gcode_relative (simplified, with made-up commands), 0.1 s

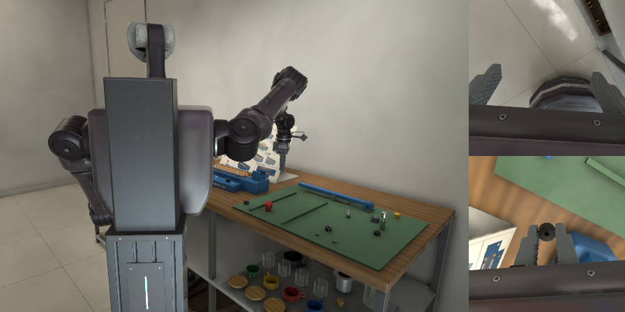R 556 -460 863, 1 0 -100, -95 33 0, 20. L 554 185 648, 0 0 -100, 0 -100 0, 110. Base. Camera -775 -143 1237, 97 -7 -23, -7 -100 2

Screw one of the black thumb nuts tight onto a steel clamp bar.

T1 G91 G1 X-0.5 Y-1.0 Z-0.2 A0.0 B0.0 C0.0 S0.3
T2 G91 G1 X-0.4 Y-0.7 Z0.5
M100 (base) 2.7 7.6 0.0
